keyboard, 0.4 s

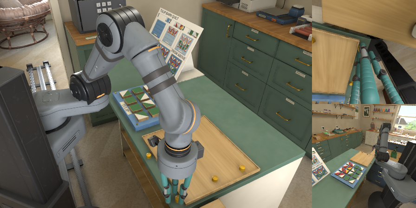R 53 641 433, 1 100 0, -8 1 -100, 28. Base. Camera 671, 0 58 81, 100 0 0

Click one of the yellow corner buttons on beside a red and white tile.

> f11
